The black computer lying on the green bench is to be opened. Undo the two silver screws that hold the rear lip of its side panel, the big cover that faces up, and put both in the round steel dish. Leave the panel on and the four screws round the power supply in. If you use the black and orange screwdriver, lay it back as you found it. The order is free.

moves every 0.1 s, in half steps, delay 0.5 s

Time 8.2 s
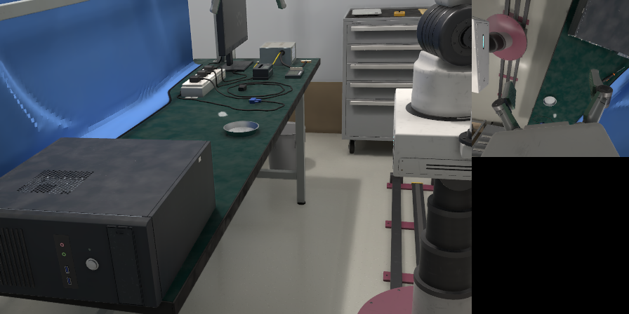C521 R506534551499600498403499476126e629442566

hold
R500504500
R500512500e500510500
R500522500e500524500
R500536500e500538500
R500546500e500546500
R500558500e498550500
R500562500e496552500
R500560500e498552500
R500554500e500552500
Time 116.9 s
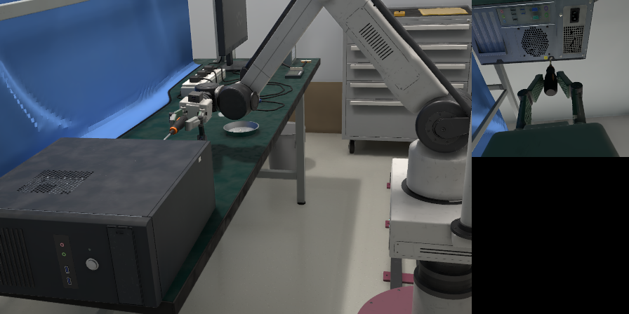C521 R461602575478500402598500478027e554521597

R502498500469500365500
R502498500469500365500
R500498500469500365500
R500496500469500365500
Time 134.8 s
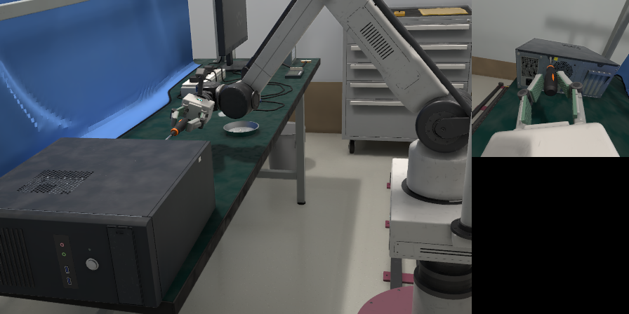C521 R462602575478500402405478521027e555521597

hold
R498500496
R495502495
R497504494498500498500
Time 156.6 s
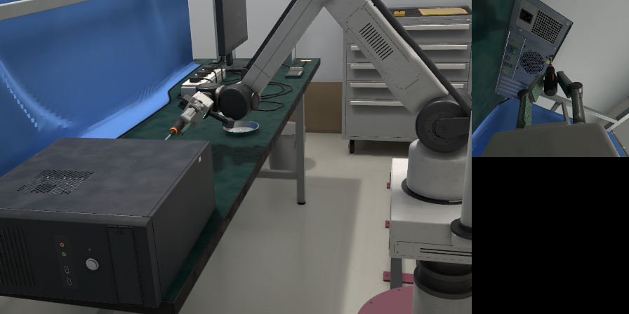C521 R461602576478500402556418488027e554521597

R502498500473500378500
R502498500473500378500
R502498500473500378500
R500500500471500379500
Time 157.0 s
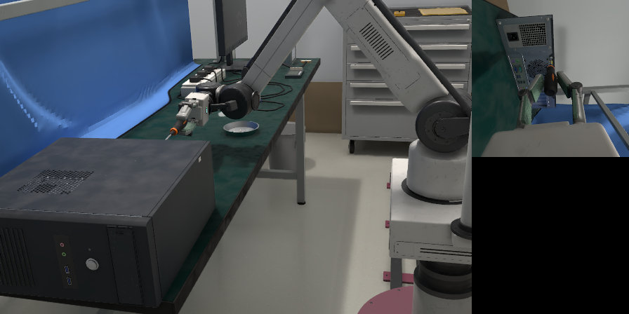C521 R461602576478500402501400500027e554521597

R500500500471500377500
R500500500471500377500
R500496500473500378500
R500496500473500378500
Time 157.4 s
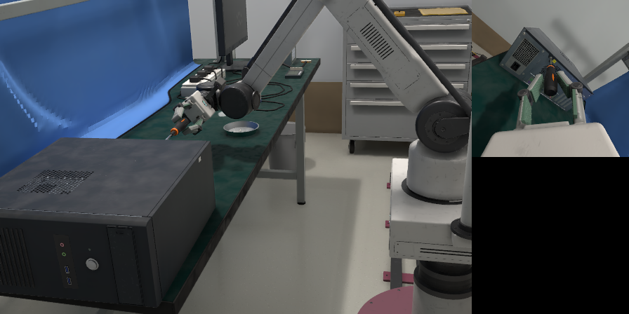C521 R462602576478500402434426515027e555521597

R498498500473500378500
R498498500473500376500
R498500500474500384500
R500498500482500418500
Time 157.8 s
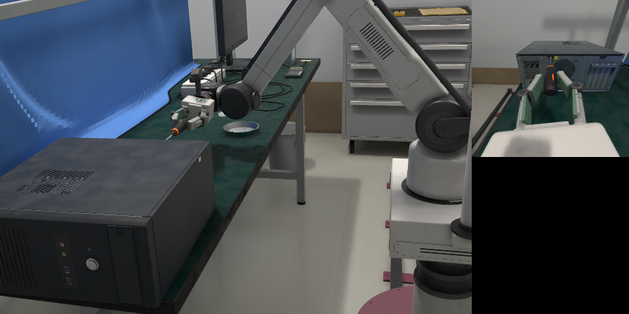C521 R462602576478500402403493522027e555521597

hold
R500500500496500486500
hold
hold
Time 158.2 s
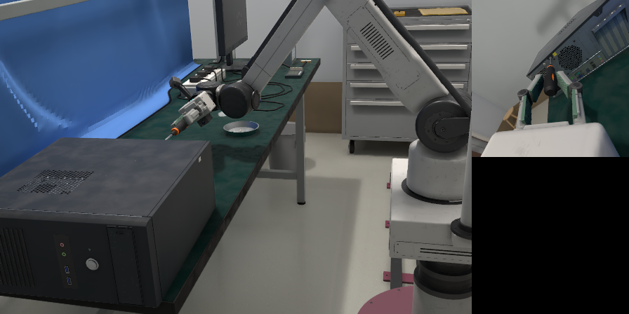C521 R461602576478500402424563517027e555521597

R498502498
R497504494
R497502494
R502498496
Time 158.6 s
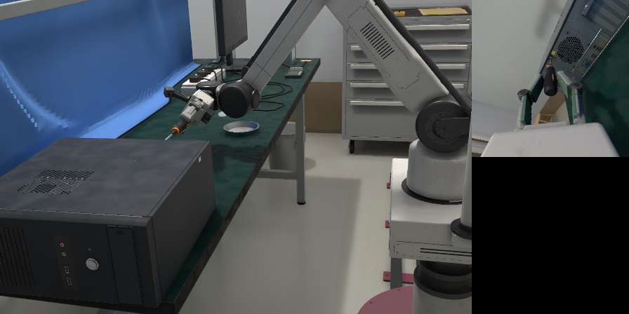C521 R461602576478500402444582513027e555520597

R504494498
R504494498
R500496498
R498500500
R496502500
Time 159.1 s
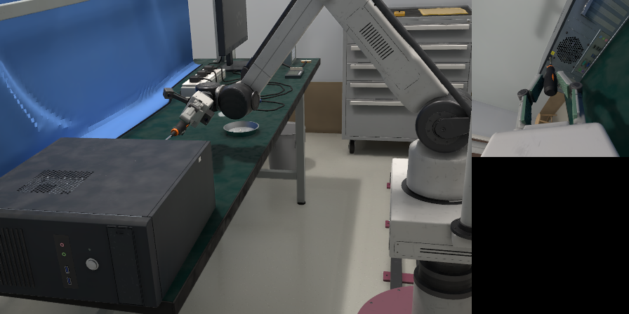C521 R461602575478500402444582513027e554521597

R494504501
R496500500
R500498498
R504496498
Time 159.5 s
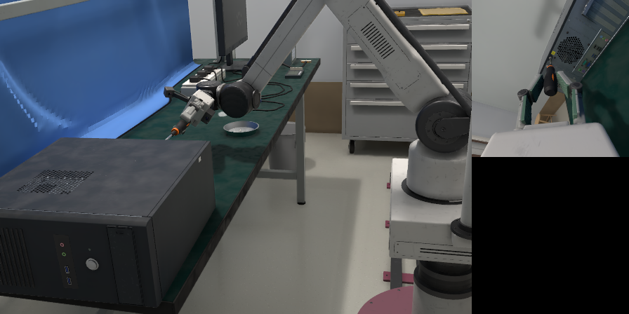C521 R461601575478501403444582514027e555520597

R506496497
R504498500
R502502500
R500506500
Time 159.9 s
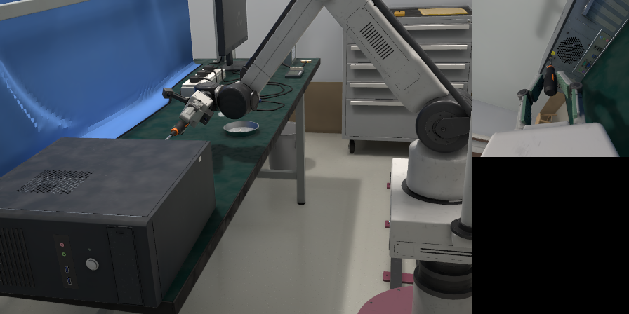C521 R461602575479500402444582512027e554521597

R500508500
R500504500
R502500500
R502496500
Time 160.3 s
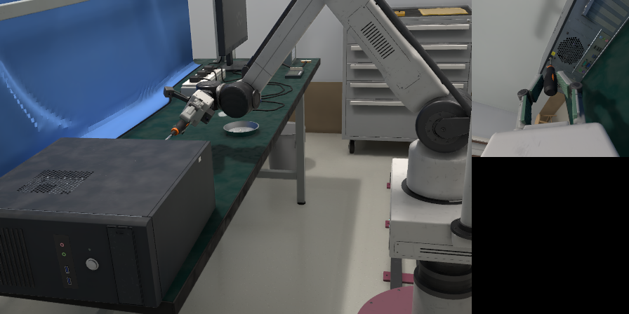C521 R461601575477501403444582514027e555520596

R502494500
R500496498
R498498498
hold
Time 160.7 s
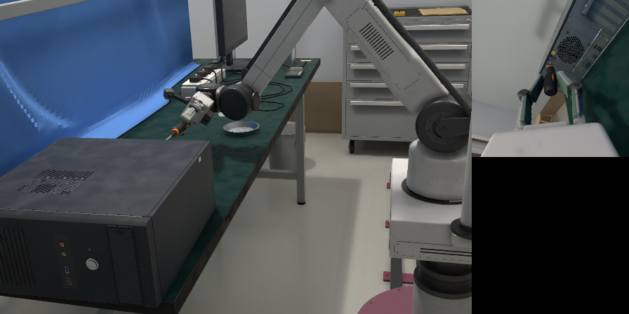C521 R461602575478499402444582512027e554521597

R498500498
hold
hold
R500500498509500543500
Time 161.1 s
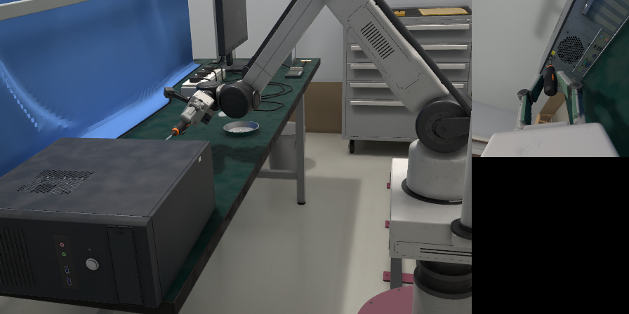C521 R462602575478501403444582513027e555520596

R500500498519500586500
R502502498524500618500
R500502498526498618500
R500500498530494583500
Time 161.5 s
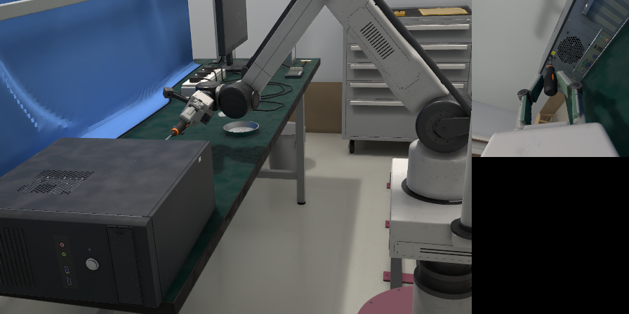C521 R461602574478500402444582513027e555520596

R500498498535492538500
R500498498539492505500
R500498498539494493500
R498498498539494491500
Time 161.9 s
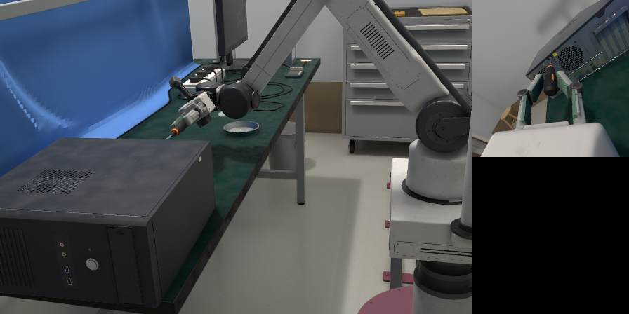C521 R461602574478500402413544520027e555520597

R498498498539494491500
R498500498539494491500
R500500498537494491500
R500498500527496493500
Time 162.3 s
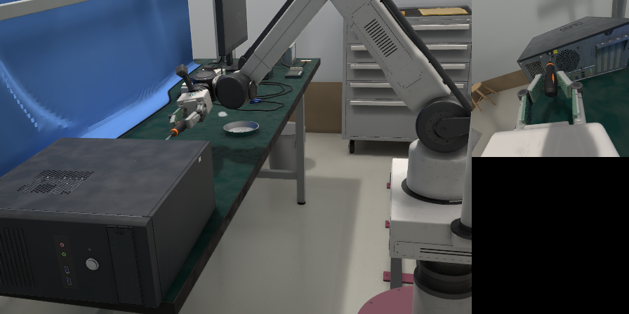C521 R461602574481514403404517521027e558517595

hold
hold
hold
hold
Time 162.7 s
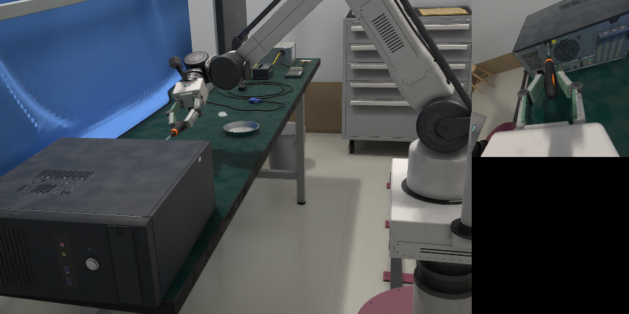C521 R461601574486537408404516521027e564512590

R500500500504500514500
R500500500505500528500
R500502500507500539500
R500502500507500543500
R500500500509500543500
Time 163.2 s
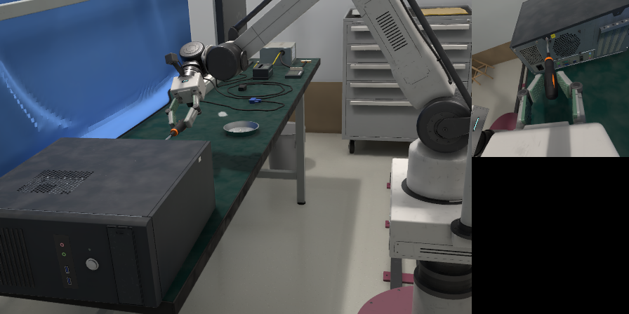C521 R461601574489545412404517521027e566510588

R504498500511502543500
R504500500509502543500
R502500500509500543500
R500500500509500543500
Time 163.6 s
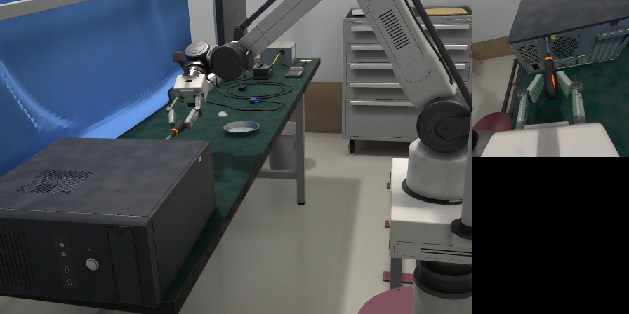C521 R461601574481545413402500521027e569508587

R500502498507500539500
R500508498497500529500
R500520500486500514500
R500528500476500505500
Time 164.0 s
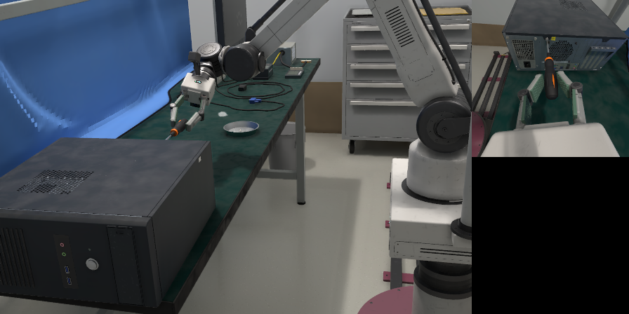C521 R461601574469544416406473521027e574506585

R502530502474500499500
R502522504479498492500
R501514508484496486500
R499506512489494479500
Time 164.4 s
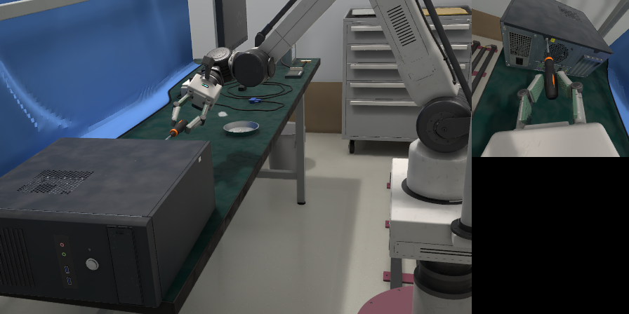C521 R461602574460538416414454520027e575505585

R502504516491494473500
R505500522492494467500
R505500524492494467500
R504500518495496476500
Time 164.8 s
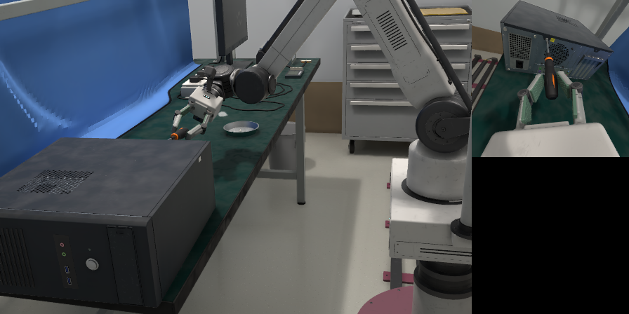C521 R461607574461526412413458526027e568510590

hold
hold
hold
R506500513500502498500
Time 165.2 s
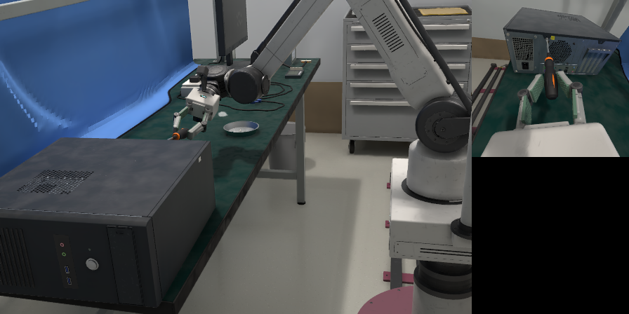C521 R462607577468527409407475525027e565512592

R516504528498504498500
R526506545498508498500
R533508552498510498500
R540508564500512496500
R545510573500512496500
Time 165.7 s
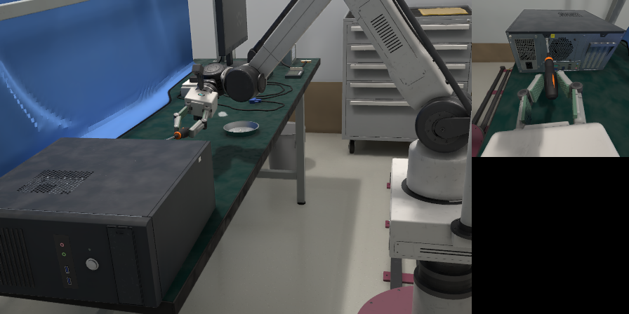C521 R462607579472528408405482524027e564513593

R551514585498514496500
R558516594498516496500
R563516601497518494500
R567516605497520494500
